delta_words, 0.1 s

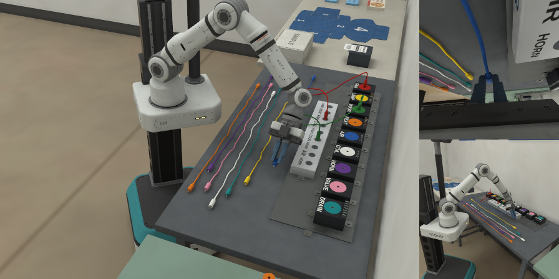R 231 932 1163, -35 74 -57, 86 1 -52, 12. Base. Camera 994, 0 59 81, 100 0 0

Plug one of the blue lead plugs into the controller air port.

R right 12 up 54 away 3 tipaway 9 cw 6 tipright 6 close 12 B500500500
